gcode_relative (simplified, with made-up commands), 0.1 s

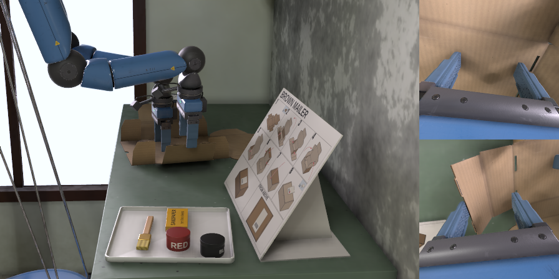R 499 -171 101, -1 12 -99, -3 99 12, 76. L 466 57 15, 1 0 -100, -4 100 0, 94. Base. Camera 160 -1714 593, 24 92 -30, 97 -25 2

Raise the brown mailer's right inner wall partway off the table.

T1 G91 G1 X0.1 Y5.1 Z5.6 A0.6 B-0.1 C0.0 S75.2
